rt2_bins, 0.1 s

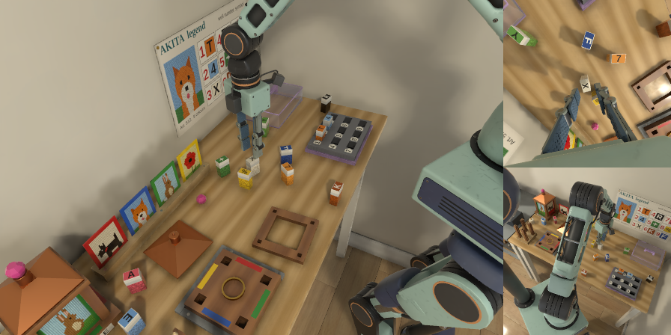R 469 292 102, 0 0 -100, -99 -16 0, 35. Base. Camera -118 617 642, 65 -35 -68, -53 -85 -6

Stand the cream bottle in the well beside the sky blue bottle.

0 129 128 126 128 128 128 190 128 128 128
